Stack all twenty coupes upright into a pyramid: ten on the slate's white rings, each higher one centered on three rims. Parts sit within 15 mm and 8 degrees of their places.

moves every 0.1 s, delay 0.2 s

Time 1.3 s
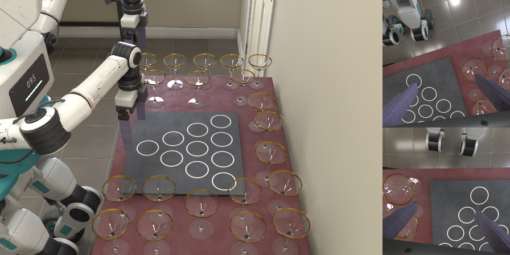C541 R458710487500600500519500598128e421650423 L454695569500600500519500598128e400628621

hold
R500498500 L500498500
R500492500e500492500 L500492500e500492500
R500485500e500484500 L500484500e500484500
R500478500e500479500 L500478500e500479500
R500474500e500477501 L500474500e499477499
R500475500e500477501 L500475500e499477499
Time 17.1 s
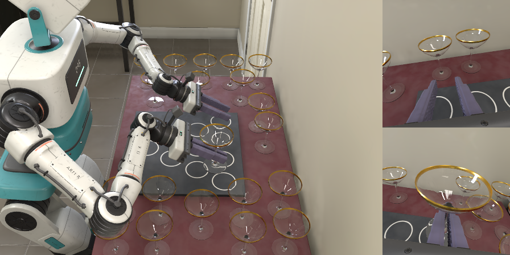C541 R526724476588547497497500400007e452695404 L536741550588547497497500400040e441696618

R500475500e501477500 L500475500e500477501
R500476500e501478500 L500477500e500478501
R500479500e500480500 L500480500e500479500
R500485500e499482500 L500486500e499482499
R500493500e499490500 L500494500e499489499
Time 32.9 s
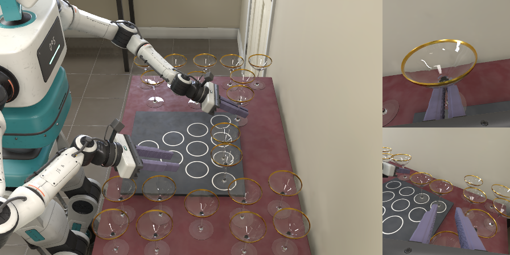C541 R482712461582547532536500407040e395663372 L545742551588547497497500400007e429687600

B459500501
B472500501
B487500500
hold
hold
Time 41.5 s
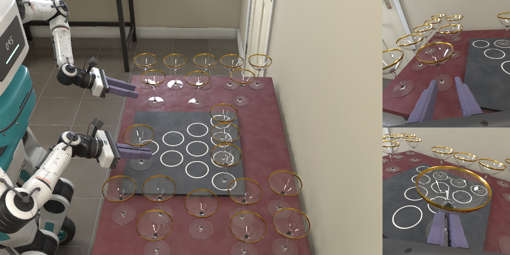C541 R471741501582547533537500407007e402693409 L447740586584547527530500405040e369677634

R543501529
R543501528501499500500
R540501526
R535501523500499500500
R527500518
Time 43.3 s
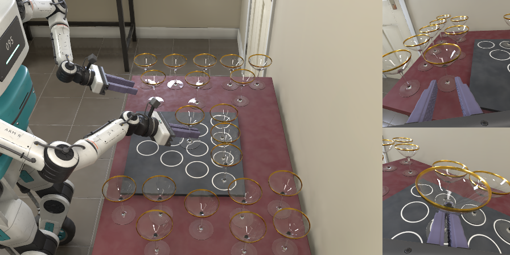C541 R506742523582547534539500408007e416689438 L447739588584547528531500405040e369677634

R514512502 L539521514
R512513502 L541523515
R508513501 L537521513
R504511501 L530517510
R502507500 L520511507
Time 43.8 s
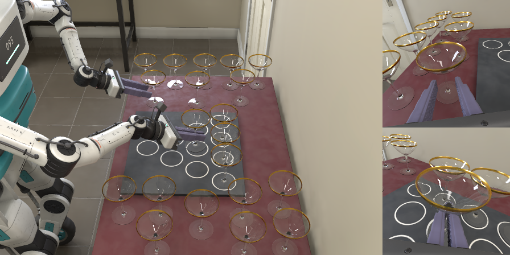C541 R512748524581547535539500408007e415690445 L464749594584547528532500405040e375682631

R501503501 L511506504
R500501500 L504502501
L501500500
hold
R500501499500500500533 L500500500500500500460
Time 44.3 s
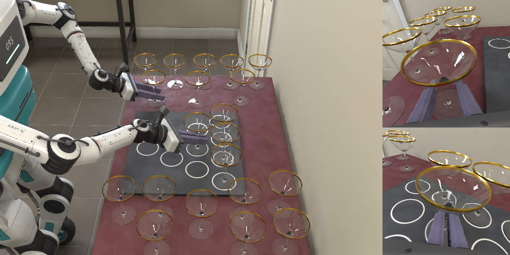C541 R513750525581547535539500408007e415691446 L472753596584547528531500405040e377683629

hold
hold
R500500500
hold
hold
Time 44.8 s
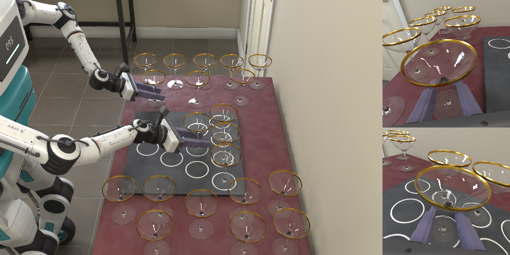C541 R513751524581547535539500408040e415691446 L472753596584547528531500405022e377683629

hold
hold
L500499500
R496498498 L500495500
R491495496 L501489499
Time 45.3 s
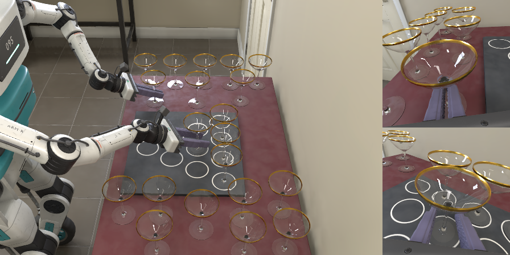C541 R513750525581547535539500408040e415691446 L472753596584547528531500405007e377683629

R484491493 L505482494
R478488490 L510478487500499500500
R470487487 L517479478500497500500
R463487484500499501500 L524482470500496499500e527515480
R457490483 L529486465500497499500
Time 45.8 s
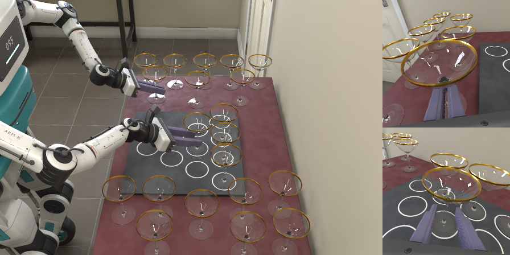C541 R503745520581547535539500408040e414691433 L476744590583547529533500406007e380684628

R453494482500499500500 L534490463500498500500
R451497481500498500500 L538494465
R451500480 L542496469
R452502479500499500500 L547499476500502500500
R453503477500499499500 L550501483500505500500
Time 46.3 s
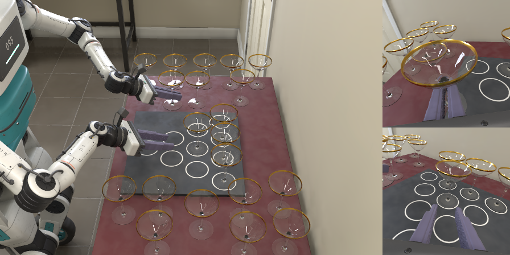C541 R477742510580548537542500409040e405694414 L495740572582547533537500407007e398692610

R455504474500498499500 L552502490500508499500
R457504470500498500500 L552503496499510499500
R461504466 L547503500499511500500
R463503463 L540503501500511500500
R465503461 L531502502500509500500
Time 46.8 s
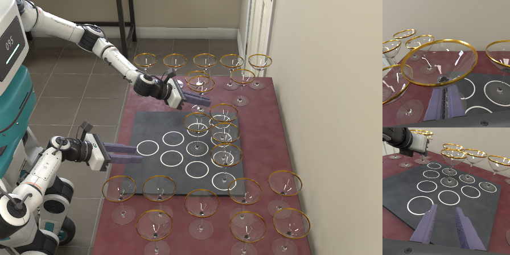C541 R453744495579547539544500410040e390694397 L523741566586547521524500403007e410690598

R467504459500501500500e470482468 L521501502500507500500
R470503456500504500500 L510501501
R473502455500507500500 L503501501
R477499453500510500500
R481496452500513499500
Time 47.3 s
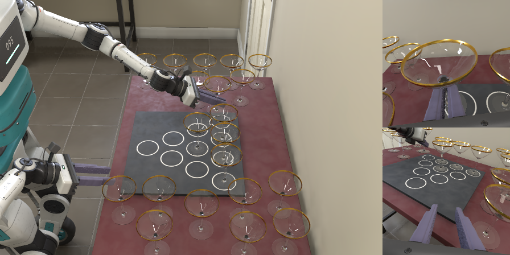C541 R435745472581548535539500408040e372684380 L533742566587547513514500401007e413687595

R489492456500514499500
R497489463500513500500
R502488473499510500500
R504490481499507500500
R503494490
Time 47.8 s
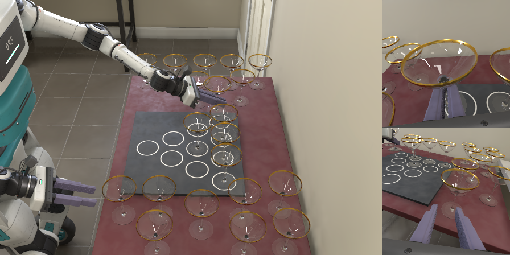C541 R429740451587547516518500402040e362676373 L533742566587547513514500401007e413687595

hold
hold
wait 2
R514509503500501500500 L504504496
R529517505e518515510 L508509491
R539522507e523517514 L510513488
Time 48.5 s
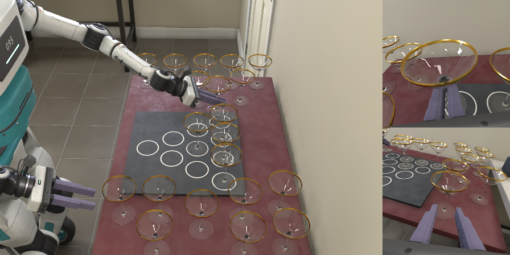C541 R432740449587547512514500401040e363676373 L533742566587547513514500401007e413688594

R543524507e523517515 L509513489
R539521507501500500500e520515515 L506512493
R531517505 L503510496
R520511503500500500500 L501507498
R511506502 L500504499
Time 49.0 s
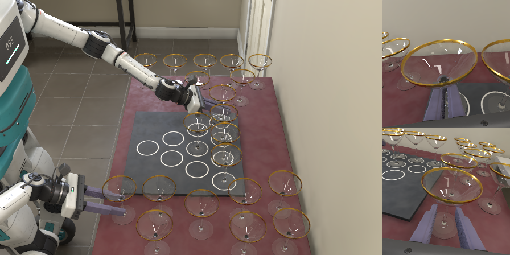C541 R453752452588547512514500401040e374684381 L537749561587547513514500401007e416690584

L500502501
R501500500
R500500500
R500500500500500500460 L500500500500500500533
hold
hold
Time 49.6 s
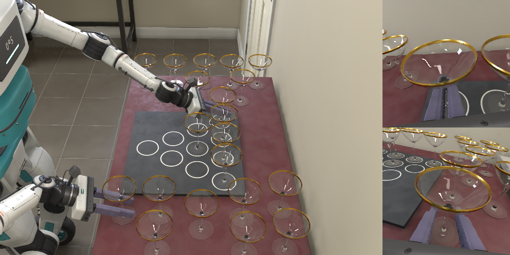C541 R456753453588547512514500401040e376686382 L538750561587547513514500401007e416690583

hold
hold
hold
L499500500
R500496500 L496498499
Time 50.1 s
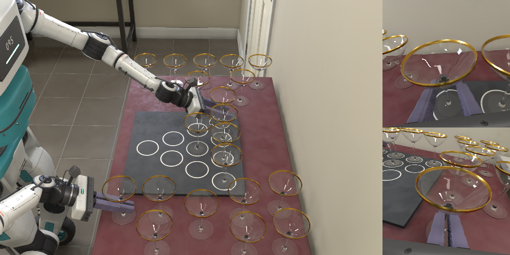C541 R456753453588547512514500401007e376686382 L538750561587547513514500401040e416690583

R499491501 L491495499
R496485505 L483492498
R493484510 L476489497
R493487518500499500500 L469486497
R497490525 L462486499
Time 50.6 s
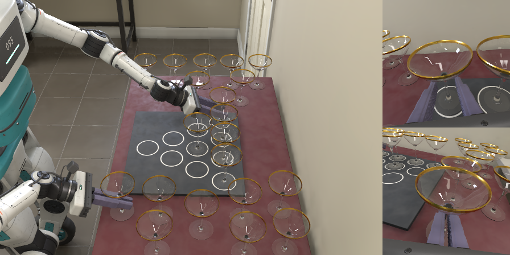C541 R454748455587547512514500401007e376685381 L530747560587547513514500401040e413691591

R506490530500499500500 L456490505
R516489531500498500500 L453496512
R526491531500498500500 L453502519
R534493531 L455505525
R540495529500499500500e530504527 L459505531e470489533
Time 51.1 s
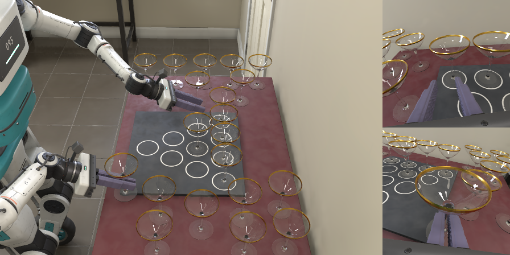C541 R460743470587547515517500401007e385691390 L507743564587547512514500401040e399691610

R542497527500498500500e529500526 L464502535e472484532
R543499525e526500526 L474496537
R543499524500499500500e524499527 L483492535
R544499522500498500500e523497526 L491490529
R544500521e522496526 L495491520
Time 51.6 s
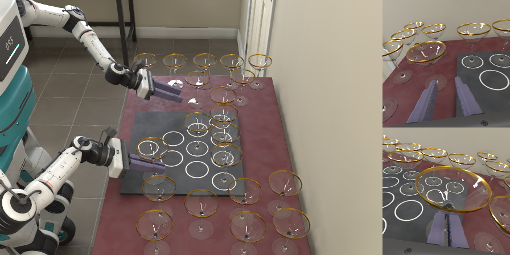C541 R483742485587547516518500402007e400692405 L490742583587547512514500401040e385682627

R540500518501498500500e519495524 L499494511
R535499515501498500500
R528500510500498500500
R520501507
R510500503
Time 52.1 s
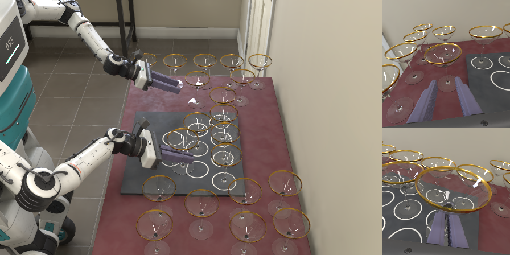C541 R504742494586547519522500402007e410690418 L489739589587547512514500401040e382678630

hold
R500500499
hold
R501501500 L502501500
R505504503 L514508502
R510509505500499500500 L528515504
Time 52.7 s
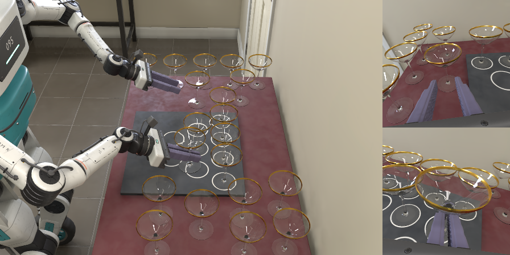C541 R507742494586547520522500402007e411689420 L489740589587547513514500401040e382678630

R512513506 L539521506
R511514506 L543522507
R508512505 L539521506
R504510502500500499500 L532516505
R501507501 L521511503
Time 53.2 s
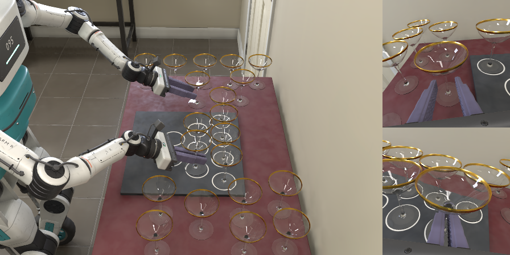C541 R512748497586547520523500403007e412691427 L509750591587547513514500401040e393686619

R501504500 L511506502
L504502501
L501500500
hold
R499501500500500500533 L500500500500500500460
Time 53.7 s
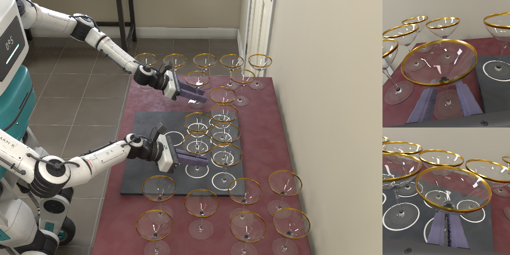C541 R513750497586547520523500403007e412692428 L515753592587547513514500401040e397688615

hold
L500500500
hold
hold
hold
hold
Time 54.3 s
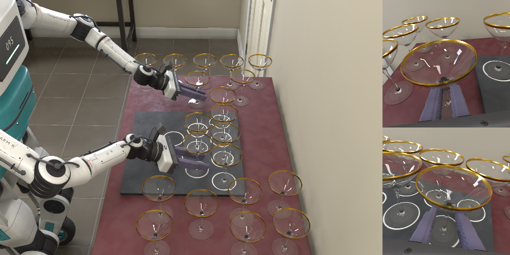C541 R513751497586547520523500403040e412692428 L515753592587547513514500401007e397688615

hold
hold
R496497499 L500495500
R490495497 L499490499
R483491495 L499482496500501500500
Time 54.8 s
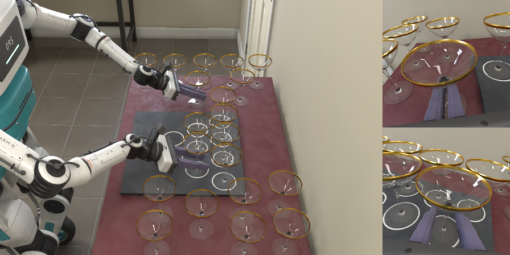C541 R512750497586547520523500403040e412692427 L515753592587547513514500401007e397688615

R477488494 L497478492500502500500
R470486495500502500500 L494481484500503500500
R464487495500504500500 L490487474500504500500
R458489496500506500500 L488495464500506499500
R455493496500509500500 L487501457500508499500
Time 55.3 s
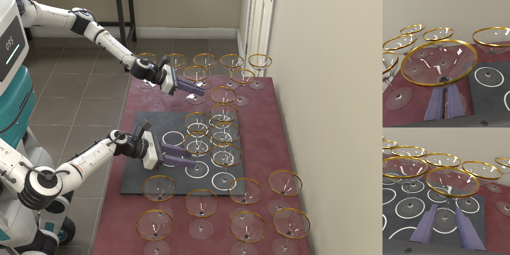C541 R498744495587547518520500402040e408693417 L512744585588547509510500400007e396684619

R457496492500509500500 L489504451500509500500
R461499485500507500500 L492503449500509501500
R464502474500505499500 L497498452500508500500
R465503466500504499500 L501494458500507500500
R467503460500503500500 L503493469500506500500
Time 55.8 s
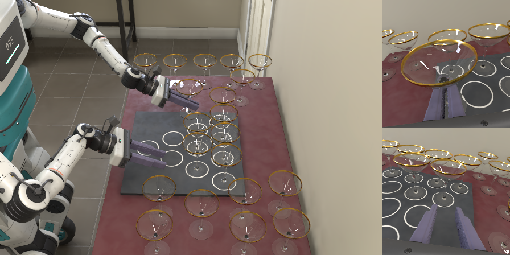C541 R475742488588547507508500400040e399698411 L507744560588547495494500400007e398688614

R470503458e478489463 L504494479500505500500
R474501456500501500500 L503496489
R479499454
R487496456
R495494461
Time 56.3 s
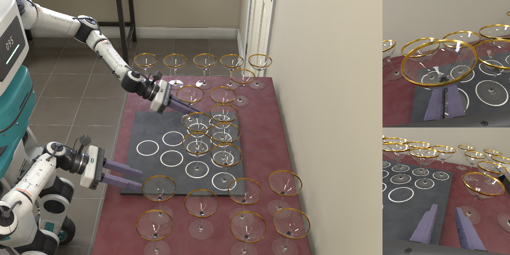C541 R459743465588547504505500400040e385692391 L508742549588547489488500401007e402688611

R501493469
R503493478499499500500
R502496488
hold
hold
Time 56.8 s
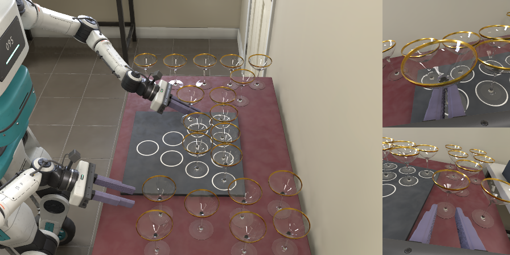C541 R458740450588547505506500400040e377681380 L508742549588547489488500401007e402688611

hold
R514507502 L506504498
R530514503501500500500 L512509495
R541520504 L514512494500499500500
R544522504e522510519 L512513495
R539520503e521509519 L508512496
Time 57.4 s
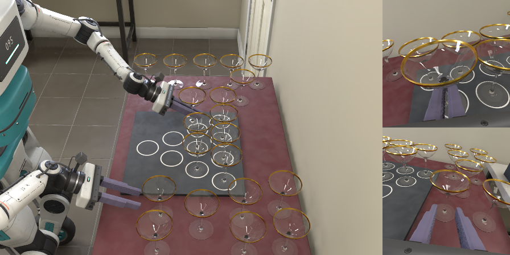C541 R467744451588547505506500400040e382684384 L512745548588547489488500401007e404690606

R532516502500500500500e516507516 L505510498
R521511501e510505511 L502507499
R511506501e506503507 L500504499
R504503501
R501501500
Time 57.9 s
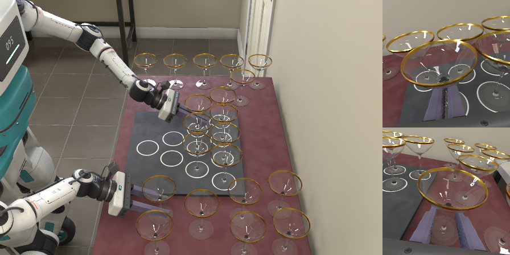C541 R484753452588547505505500400040e390688391 L515750546588547490488500401007e405692602

hold
R500500500500500500460 L500501500500500500533
R500500500
hold
hold
hold
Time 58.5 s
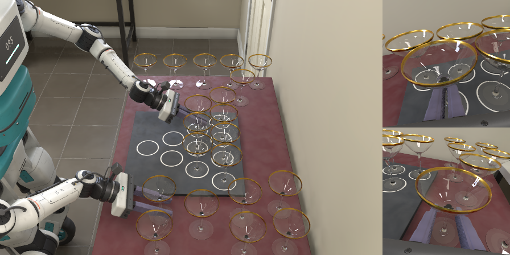C541 R484753452588547505505501400040e390688391 L515750546588547490489500401020e405692602

hold
hold
hold
R500499500 L499499500
R500495500 L495497501
R500489501 L490495502
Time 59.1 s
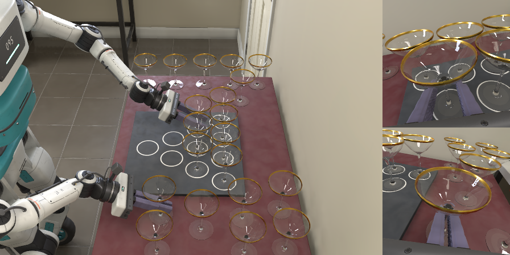C541 R484753452588547505505501400007e390688391 L515750546588547490488500401040e405692602

R499481506 L483491502
R498477512500499500500 L476488503
R497479522500498500500 L468486507500499500500
R495483532500496499500 L462485512500497500500e482492524
R494489543500495499500 L458488519499493500500e479493524
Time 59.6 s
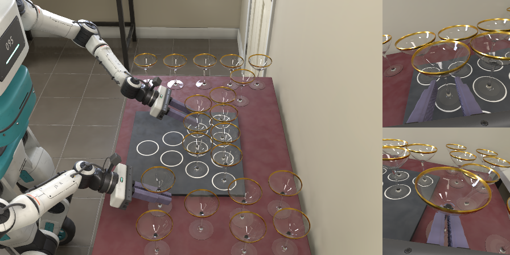C541 R484744457588547506507501400007e392685391 L504745549588547490489500401040e399690611

R493495550500494500500 L456491526499490500500
R493499554500494500500 L456495531500488500500
R493502554500493500500 L457497534500487500500
R495503554500493500500 L458499537500486500500
R498501553500493500500e517506533 L459501539500485500500
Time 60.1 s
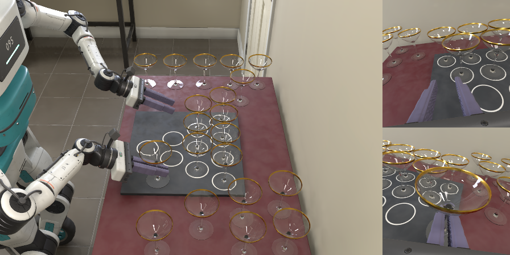C541 R481742484587546516518500402007e400692404 L480741563588547506507499400040e387687623

R502500549500493500500 L460502540500485500500
R506498542500493500500 L460502541501484500500
R507499532500495500500 L461502543501484500500
R506498523500496500500 L463501543500484499500
R504498512 L465500544500484499500
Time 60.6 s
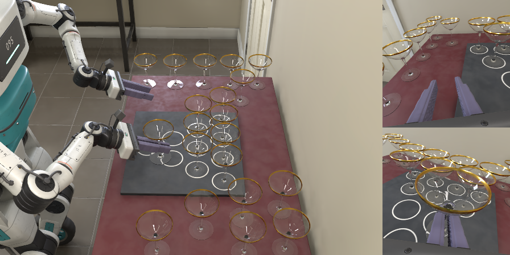C541 R483742508585546526529500404007e408694420 L458741585583547530534500406040e375683630

L467499544500484500500
L472498542501486501500
L478497536501489500500
L485497528500491500500
L490498520500494500500
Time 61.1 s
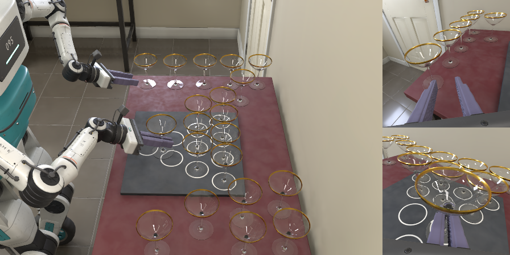C541 R484741511584546527531500405007e409694422 L442740608573547550557500418040e367675636

L495498511500497500500
hold
hold
L500500500
R500501500 L502501502
R505504501 L511508510501499500500
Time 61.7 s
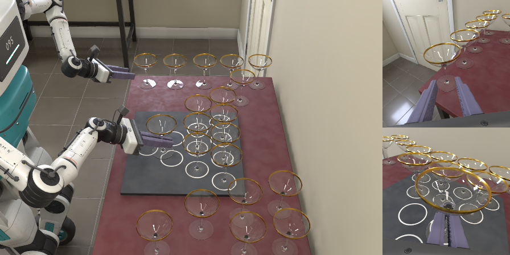C541 R484742511584546527531500405007e409694422 L440739614570547554562499421040e366671637

R511508502 L522515519
R514512501500500501500 L531521526
R513514501 L534522528
R509513501 L530520525
R505511501 L524517521
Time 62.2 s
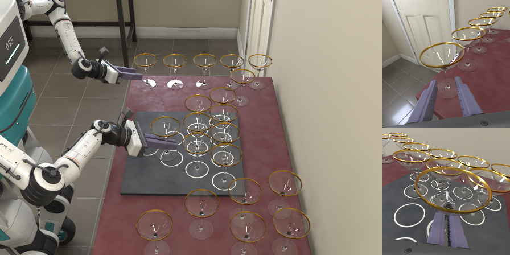C541 R489746512584547527531500405007e409694425 L451747623569546556563500422040e368674636

R502507501 L516511513
R500504501 L509506507
L504503503
hold
hold
